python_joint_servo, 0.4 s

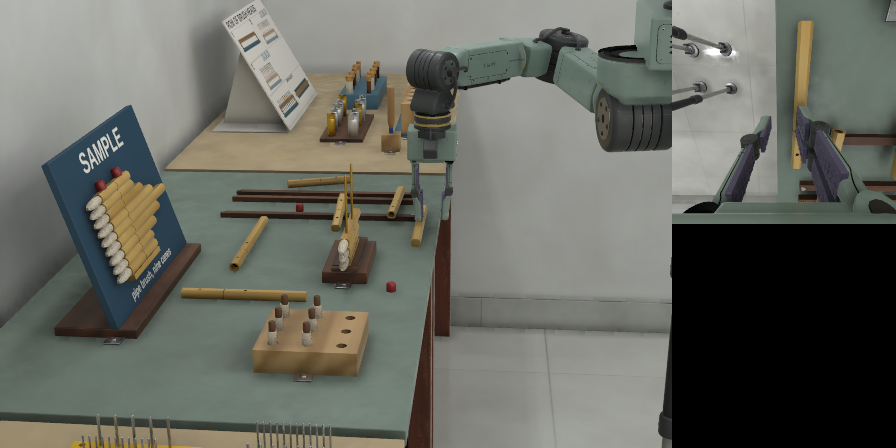R joints 78 95 -80 134 -80 93 -34, 559 -62 854, 0 0 -100, 100 1 0, 32. Torso joints 618. Base. Camera 452 1819 1460, 14 -94 -32, -99 -14 -2
arm.servo_j([1.366, 1.655, -1.404, 2.345, -1.393, 1.630, -0.588])
arm.gripper.move(0.032)
torso.move(0.618)
base.move(0.000, 0.000, 0.000)

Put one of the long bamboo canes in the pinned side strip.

arm.servo_j([1.354, 1.663, -1.394, 2.325, -1.383, 1.636, -0.595])
